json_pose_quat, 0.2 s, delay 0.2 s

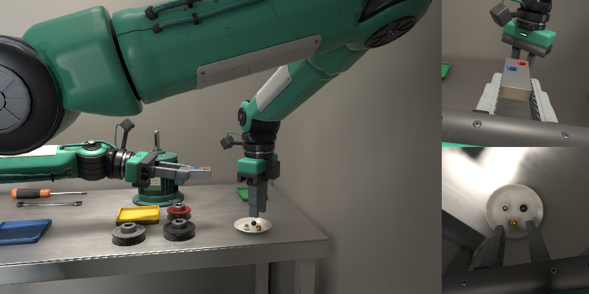R 411 -598 52, 0 0 -100, 76 -65 0, 28. L 461 -440 131, -17 -98 -13, -98 17 0, 36. Camera -313 -396 327, 97 -16 -18, -16 -99 0
{"right": {"position": [0.411, -0.598, 0.052], "rotation": [0.002, -0.909, -0.416, 0.001], "gripper": 0.028}, "left": {"position": [0.461, -0.440, 0.131], "rotation": [0.505, 0.484, -0.575, 0.423], "gripper": 0.036}}

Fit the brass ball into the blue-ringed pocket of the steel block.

{"right": {"position": [0.412, -0.598, 0.044], "rotation": [-0.001, -0.911, -0.412, 0.006]}, "left": {"position": [0.461, -0.439, 0.132], "rotation": [0.506, 0.483, -0.574, 0.425], "gripper": 0.001}}
